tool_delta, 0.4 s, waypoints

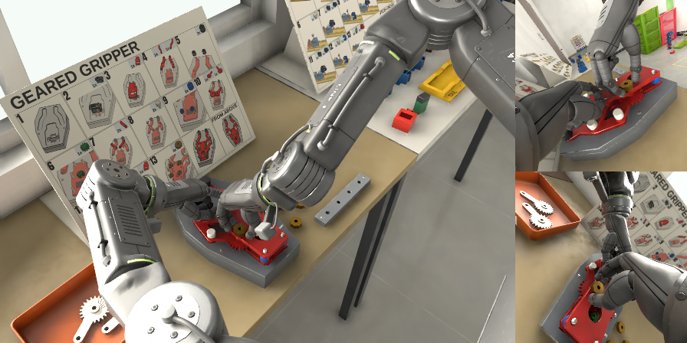R -21 624 467, 2 100 0, -84 1 54, 24, tips 13 21 104, 20 58 105, 5 56 105, -8 36 47, -18 35 43. L -77 648 499, 36 93 -5, -69 22 -69, 0, tips 27 -65 79, 24 -93 102, 4 -33 54, -8 -31 50, -19 -31 46. Base. Camera 701, 1 72 69, 100 -1 0

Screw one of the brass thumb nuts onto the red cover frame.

R498500500499499394503t500499500i500501500m500502500r500498505l500498504 L499502503498500499500t500500500i497509503m500500500r500500499l501500500 B500500500
